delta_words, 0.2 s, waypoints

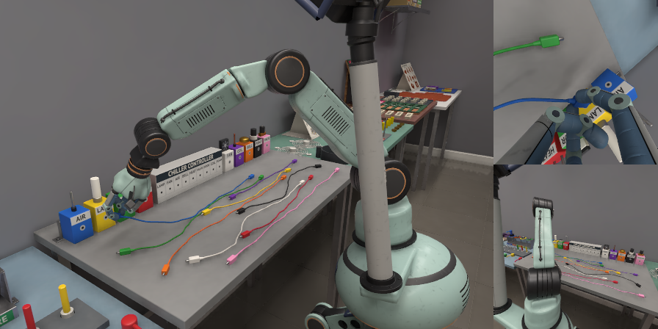R -333 454 854, -45 88 14, -84 -47 26, 18, tips 0 28 100, 12 2 142, -12 1 142. Base. Camera 1354, 0 34 94, 100 -1 0

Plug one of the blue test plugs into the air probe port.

R left 28 up 1 near 42 cw 10 tipleft 1 close 15t500500500i482498490m518498490 B500500500
